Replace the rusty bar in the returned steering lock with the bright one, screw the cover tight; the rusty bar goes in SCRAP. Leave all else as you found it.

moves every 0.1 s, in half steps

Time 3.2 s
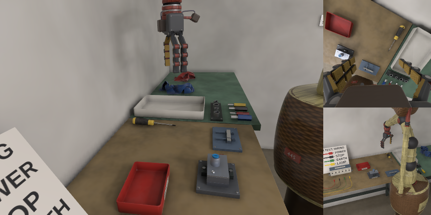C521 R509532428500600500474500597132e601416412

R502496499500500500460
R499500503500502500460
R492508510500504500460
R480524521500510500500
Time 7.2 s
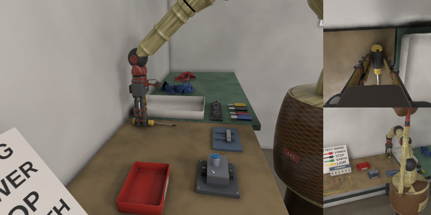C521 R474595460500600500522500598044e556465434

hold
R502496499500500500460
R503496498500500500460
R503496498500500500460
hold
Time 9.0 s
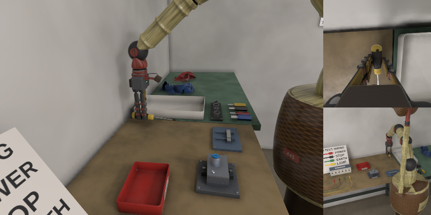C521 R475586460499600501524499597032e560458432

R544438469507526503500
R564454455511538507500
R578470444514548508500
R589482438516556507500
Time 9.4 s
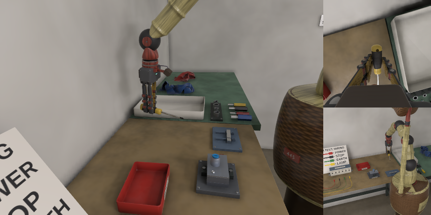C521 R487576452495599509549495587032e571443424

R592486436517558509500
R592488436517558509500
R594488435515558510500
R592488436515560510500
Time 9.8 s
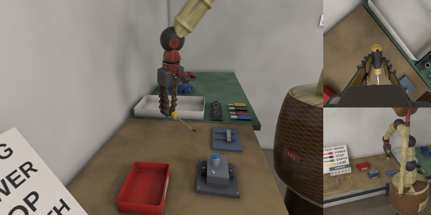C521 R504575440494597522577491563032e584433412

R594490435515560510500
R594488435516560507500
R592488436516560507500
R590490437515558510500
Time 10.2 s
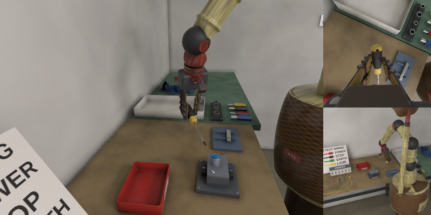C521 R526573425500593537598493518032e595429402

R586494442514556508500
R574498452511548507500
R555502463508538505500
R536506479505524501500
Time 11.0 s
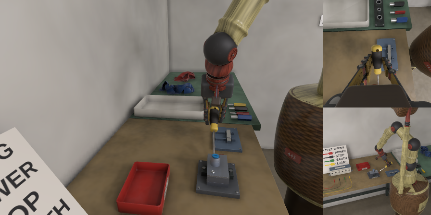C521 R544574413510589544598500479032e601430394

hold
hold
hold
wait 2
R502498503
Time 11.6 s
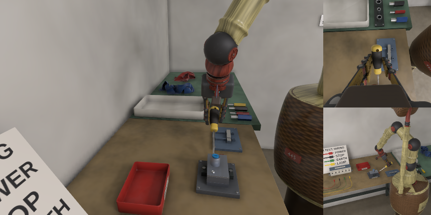C521 R544574413510589544598500478032e601430394

R500498504
hold
hold
hold
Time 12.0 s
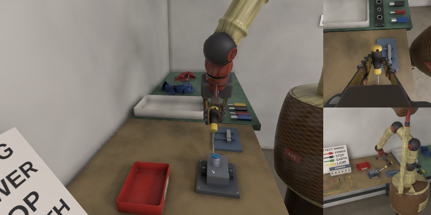C521 R544574413510589544598500478032e600430395

R502498496
R502496492
R499492487
R498488480496500500500
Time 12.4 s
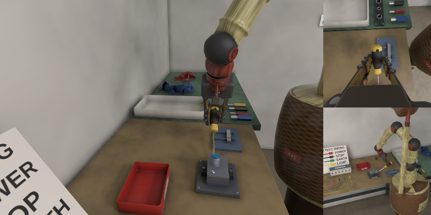C521 R543573411510589544598500478032e601430394

R497476479489500502500
R496466477483500503500
R494456471475500505500
R495454468471500506500
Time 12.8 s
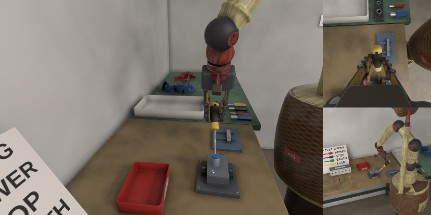C521 R542568407508593536598500478032e606425395

R494452466469500507500
R494456466467500508500
R492460463467500508500
R491462461466500506500
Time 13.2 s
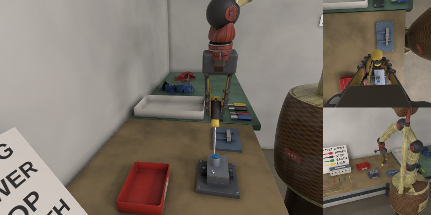C521 R541559399503599515598500479031e615419399

R492466458465500507500
R490470459466502509500
R492476463469502507500
R493482469475500505500
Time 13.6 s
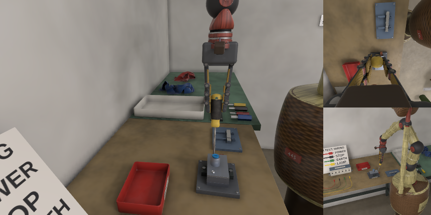C521 R539553389498599490598500478031e620416401

R497490479481500504500
R499494487488500503500
hold
hold
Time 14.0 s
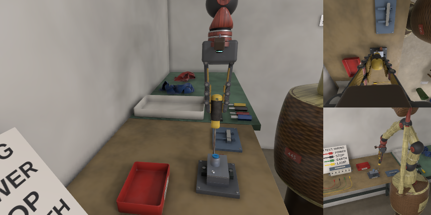C521 R538552387496599483598500479031e620416402

hold
hold
R502492499503500501500
R502484499504502500500
R500474496511506498500
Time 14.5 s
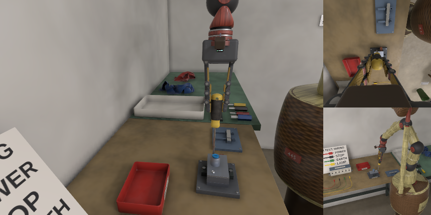C521 R538551387496599485598500478031e621416402

R499466491514512496500
R500460484516526493500
R498460478515542494500
R499468468511558496500e497498488
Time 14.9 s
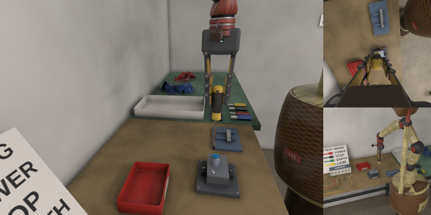C521 R538545384498600495594500465031e622414399

R502478464507570496500e495502487
R504490467503572498500e489504490
R502498476500568500500e489504493
R505504488498556501500e491504496
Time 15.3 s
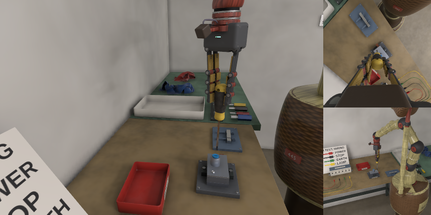C521 R538542376500600501561501421031e622414397

R503504498498540501500e492504498
R501500502498520501500
hold
R501496502
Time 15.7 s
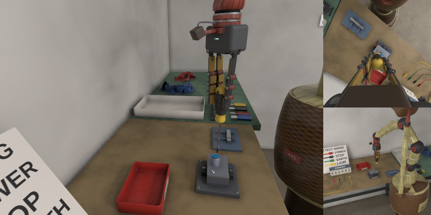C521 R538543375500600500546500411031e622414397

hold
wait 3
R489502504
R478506506
R482508506
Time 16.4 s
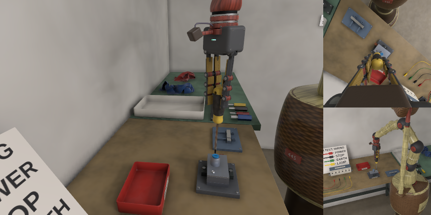C521 R536544376500600500546500411031e619415396

R496506505
R504506502
R505508501500492500500
R504508502500452500500
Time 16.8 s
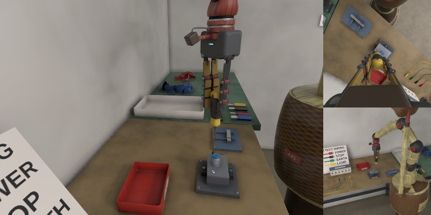C521 R535546376500600500546500411031e618416396

R501504502500408500500
R502504503499384498500
R502504503500380500500
R502504503500380500500
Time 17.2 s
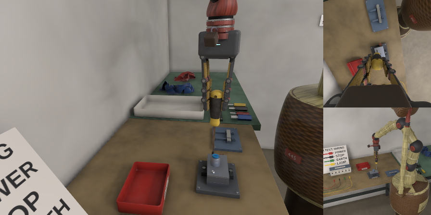C521 R535546376500600500595500468031e617415396

R504504502500380500500
R502502503500380500500
R503502505500388500500
R503502505498428501500
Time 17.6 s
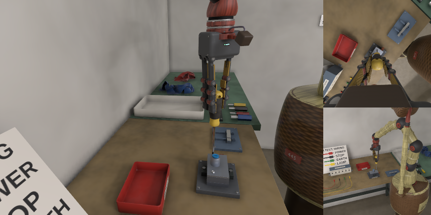C521 R535546376500600500586499551031e617415396

R502502503498472501500
hold
hold
R503502501501454502500
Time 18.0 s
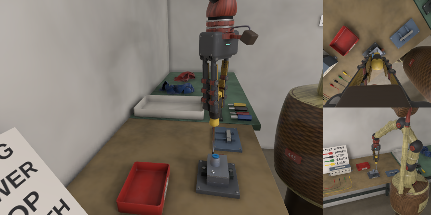C521 R535546376501600500579499561031e617415396

R504502502501410502500
R502502503498392501500
R502502503498390501500
R501502502500388500500
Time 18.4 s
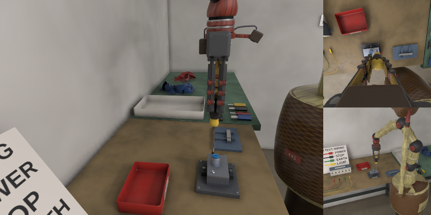C521 R535546376500600500520500598031e617415396

R501502502500388500500
R501502502500388500500
R501502502498390501500
R501502502498390501500
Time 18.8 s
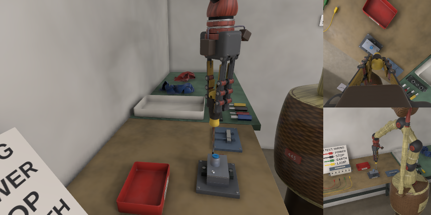C521 R535546376500600501443499582031e616415396

R501502502497388499500
R501502502498388501500
R501502502498388501500
R503502501498388501500
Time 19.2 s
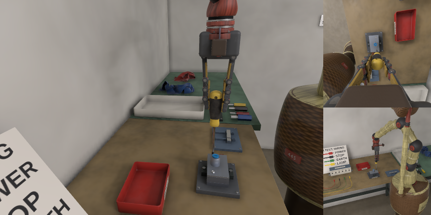C521 R535546376500600501401500515031e616415396

R503502501500390500500
R503502501500390500500
R503502501499388498500
R503502501499388498500
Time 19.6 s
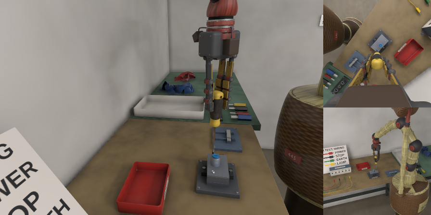C521 R535546376500600501421501439031e616414396

R503502501498388501500
R504502502498388501500
R504500502497396499500
R501494502500434500500
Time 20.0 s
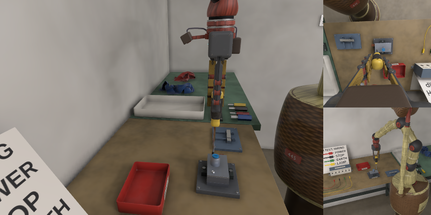C521 R535546376500600500488500401031e616414396

R503486501500482500500
R501486502498544501500
R502490503498592501500
R503496505500614500500
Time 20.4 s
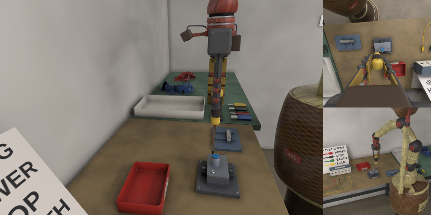C521 R535544376500600500466500406031e617414396

R502498503500616500500
R501498502500616500500
R501496502500618500500
R502496503500618500500
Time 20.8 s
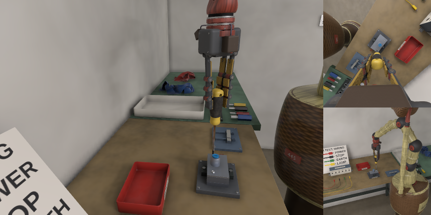C521 R535544376500600500411500454031e617413396

R502496503500618500500
R502496503501618502500
R501496502501616502500
R503498501500616500500
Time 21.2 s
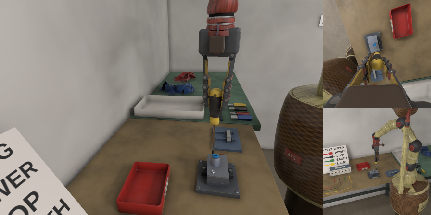C521 R535544376500600501412500548031e617413396

R504496502498618501500
R502496503498618501500
R502496503500618500500
R501498502500618500500
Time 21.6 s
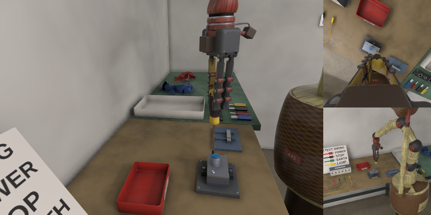C521 R535544376500600500479500598031e617413396

R501496502501618502500
R503496501501618502500
R503496501498618501500
R504496502498618501500
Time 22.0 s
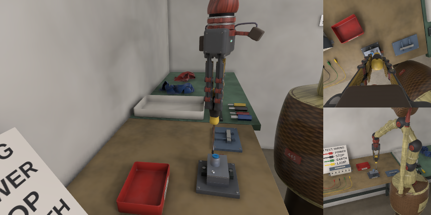C521 R535544376500600500561500579031e617413396

R502496503500618500500
R501498502500618500500
R501500502500610500500
R503506501501570502500
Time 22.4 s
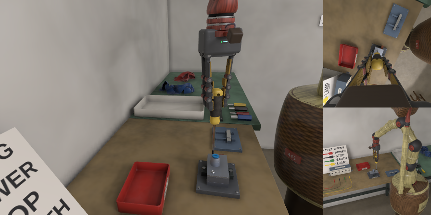C521 R535545376500600500600500507031e616413396

R503510501
R504508502498504501500
R502502503
Re505526501
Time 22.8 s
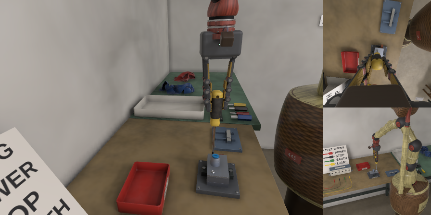C521 R535546376500600500600500495031e616413396

Re505526501
hold
hold
R503502501500452500500
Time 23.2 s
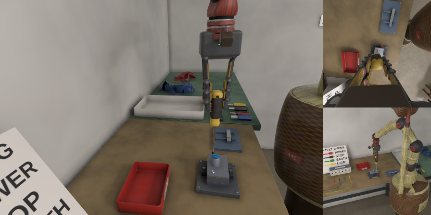C521 R535546376500600500600500495031e617415396

R502502503500402500500
R502502503500382500500
R502502503498380501500
R502502503498380501500
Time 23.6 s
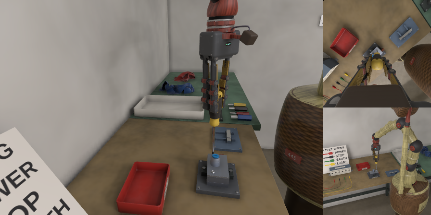C521 R535546376500600501576499565031e617415396

R502502503498380501500
R501502502500380500500
R501502502500380500500
R501502502500380500500
